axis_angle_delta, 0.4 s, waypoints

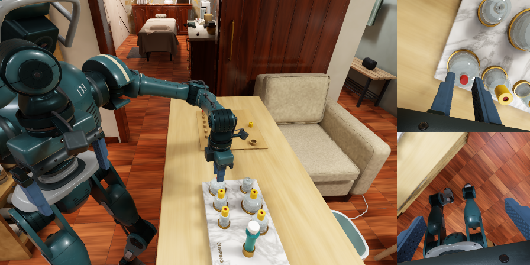R 341 -142 331, 0 0 -100, 0 -100 0, 110. L 467 219 96, 1 1 -100, 69 -73 0, 25. Base. Camera 667 -290 637, -39 72 -57, 88 48 0

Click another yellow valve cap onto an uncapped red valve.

right position: 0.0 0.0 0.0
left position: -2.3 5.7 2.3; rotation: 0.03 -0.03 1.00 2.2; gripper: 3.8
base: 0.0 0.0 0.0
